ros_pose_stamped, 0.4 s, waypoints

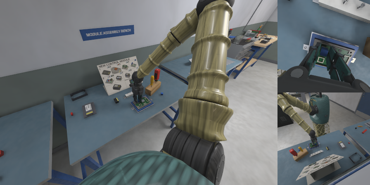R 537 -444 911, 0 1 -100, -18 -98 -1, 28. Base. Head -43 42. Camera 111 -58 1514, 54 -51 -67, -68 -73 0
pose: {position: {x: 0.5373, y: -0.4439, z: 0.9106}, orientation: {x: -0.996, y: 0.088, z: -0.001, w: 0.003}}
gripper: {position: 0.0283}
base: {forward: 0.0000, left: 0.0000, turn_left: 0.000}
head: {pan: -0.751, tilt: 0.734}

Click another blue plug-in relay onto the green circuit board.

pose: {position: {x: 0.5247, y: -0.4567, z: 0.9358}, orientation: {x: -0.994, y: 0.110, z: 0.000, w: 0.004}}
gripper: {position: 0.0463}
head: {pan: -0.749, tilt: 0.734}
